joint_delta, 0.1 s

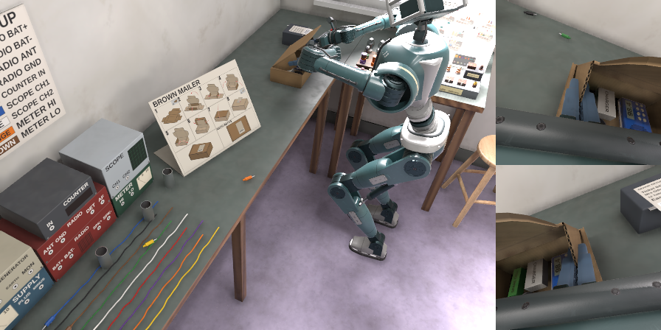R joints 70 65 -82 125 13 -62 86, 549 -255 118, 92 -1 -40, -5 -99 -9, 2. L joints 99 4 -111 102 31 -89 119, 541 -35 118, 91 7 -41, 11 -99 9, 2. Torso joints 275. Base. Camera -100 1553 1083, 35 -63 -69, -88 -48 0

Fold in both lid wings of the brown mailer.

R416496486485270519623498 L465470429490376455580498 B500500500
